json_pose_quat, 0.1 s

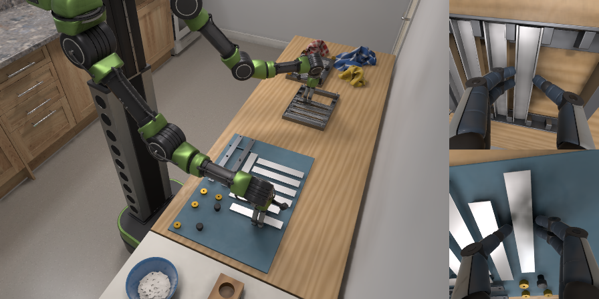R 655 -98 884, 0 0 -100, 16 -99 0, 38, tips 0 -29 145, 12 27 146, -12 27 146. L 482 662 884, 2 -13 -99, -14 98 -13, 27, tips 0 22 144, 12 -21 147, -12 -21 146. Base. Camera 956 -752 1904, -42 59 -69, 82 58 0
{"right": {"position": [0.655, -0.098, 0.884], "rotation": [0.002, 0.997, 0.083, 0.000], "gripper": 0.038, "thumb": [0.000, -0.029, 0.145], "index": [0.012, 0.027, 0.146], "middle": [-0.012, 0.027, 0.146]}, "left": {"position": [0.482, 0.662, 0.884], "rotation": [0.006, -0.071, 0.995, -0.066], "gripper": 0.027, "thumb": [0.000, 0.022, 0.144], "index": [0.012, -0.021, 0.147], "middle": [-0.012, -0.021, 0.146]}, "base": [0.000, 0.000, 0.000]}

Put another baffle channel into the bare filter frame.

{"right": {"rotation": [0.001, 0.997, 0.083, 0.000], "gripper": 0.039, "thumb": [0.000, -0.027, 0.145], "index": [0.012, 0.026, 0.146], "middle": [-0.012, 0.026, 0.146]}, "left": {"position": [0.482, 0.663, 0.884], "rotation": [0.007, -0.070, 0.995, -0.066], "gripper": 0.012, "thumb": [0.000, 0.011, 0.141], "index": [0.012, -0.008, 0.142], "middle": [-0.012, -0.010, 0.143]}}
